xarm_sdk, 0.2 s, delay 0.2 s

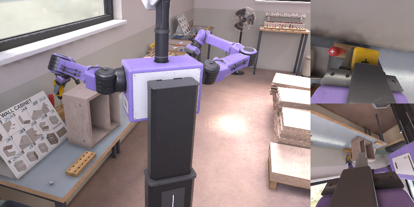R 454 -268 1177, -10 67 -73, -99 -16 -1, 0. L 668 487 995, 31 42 -85, 81 -59 1, 46. Base. Camera -1077 370 1663, 87 -26 -42, -29 -96 1
right.set_servo_cartesian([453.9, -268.1, 1177.2, -179.3, 43.0, -80.3])
right.set_gripper_position(0)
left.set_servo_cartesian([667.7, 487.1, 994.6, 179.5, -31.5, 53.9])
left.set_gripper_position(418)
base.move(0.0, 0.0, 0.0)

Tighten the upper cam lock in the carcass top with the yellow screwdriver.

right.set_servo_cartesian([453.7, -268.3, 1177.3, -179.2, 43.0, -80.2])
left.set_servo_cartesian([667.6, 485.5, 962.0, 179.5, -31.0, 53.8])
left.set_gripper_position(332)
